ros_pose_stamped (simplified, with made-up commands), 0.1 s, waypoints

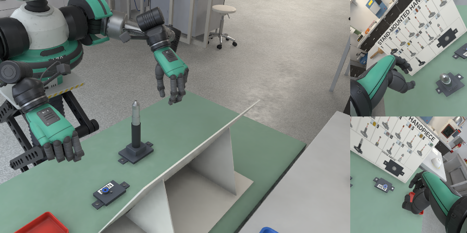R 530 -235 153, 3 7 -100, 100 0 3, 11, tips 17 28 106, 18 66 107, 6 43 75, -9 40 66, -21 39 60. L 555 88 200, 0 0 -100, -99 13 0, 30, tips 15 -24 124, 23 -69 126, 6 -69 125, -10 -40 66, -22 -39 60. Base. Camera 1066 -528 656, -51 66 -55, 76 64 6
right_pose: {position: {x: 0.5305, y: -0.2351, z: 0.1527}, orientation: {x: -0.705, y: -0.708, z: -0.035, w: 0.014}}
right_gripper: {position: 0.0115}
right_thumb: {thumb_x: 0.0173, thumb_y: 0.0283, thumb_z: 0.1061}
right_index: {index_x: 0.0177, index_y: 0.0660, index_z: 0.1073}
right_middle: {middle_x: 0.0061, middle_y: 0.0435, middle_z: 0.0747}
right_ring: {ring_x: -0.0095, ring_y: 0.0405, ring_z: 0.0662}
right_little: {little_x: -0.0207, little_y: 0.0389, little_z: 0.0598}
left_pose: {position: {x: 0.5553, y: 0.0876, z: 0.1999}, orientation: {x: 0.660, y: -0.752, z: -0.001, w: 0.000}}
left_gripper: {position: 0.0297}
left_thumb: {thumb_x: 0.0148, thumb_y: -0.0244, thumb_z: 0.1243}
left_index: {index_x: 0.0235, index_y: -0.0695, index_z: 0.1257}
left_middle: {middle_x: 0.0061, middle_y: -0.0689, middle_z: 0.1253}
left_ring: {ring_x: -0.0100, ring_y: -0.0401, ring_z: 0.0662}
left_little: {little_x: -0.0217, little_y: -0.0392, little_z: 0.0596}
base: {forward: 0.0000, left: 0.0000, turn_left: 0.000}

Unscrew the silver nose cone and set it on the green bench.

right_pose: {position: {x: 0.5306, y: -0.2359, z: 0.1524}, orientation: {x: -0.706, y: -0.708, z: -0.036, w: 0.015}}
right_thumb: {thumb_x: 0.0173, thumb_y: 0.0282, thumb_z: 0.1061}
right_index: {index_x: 0.0175, index_y: 0.0659, index_z: 0.1072}
right_middle: {middle_x: 0.0060, middle_y: 0.0437, middle_z: 0.0746}
right_ring: {ring_x: -0.0098, ring_y: 0.0398, ring_z: 0.0661}
right_little: {little_x: -0.0213, little_y: 0.0389, little_z: 0.0599}
left_pose: {position: {x: 0.5468, y: 0.0744, z: 0.2059}, orientation: {x: 0.597, y: -0.802, z: 0.001, w: 0.000}}
left_gripper: {position: 0.0304}
left_thumb: {thumb_x: 0.0147, thumb_y: -0.0239, thumb_z: 0.1246}
left_index: {index_x: 0.0234, index_y: -0.0697, index_z: 0.1257}
left_middle: {middle_x: 0.0060, middle_y: -0.0690, middle_z: 0.1254}
left_ring: {ring_x: -0.0101, ring_y: -0.0402, ring_z: 0.0653}
left_little: {little_x: -0.0209, little_y: -0.0389, little_z: 0.0596}
